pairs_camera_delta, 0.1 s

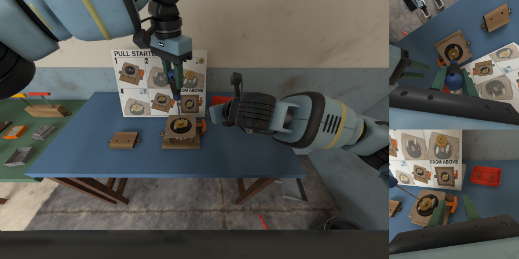R 71 -71 475, -28 -16 95, 94 -27 23, 40. L -62 -146 398, 1 64 77, -75 -50 43, 33. Base. Head 0 50. Camera 473, 0 -64 -76

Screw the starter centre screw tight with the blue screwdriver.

R: position x=+0 y=+0 z=+0 | L: position x=+1 y=+0 z=-1 rotation rx=-0.5 ry=-18.4 rz=-21.8 grip=-9 | base forward=+0 left=+0 turn_left=+0.0
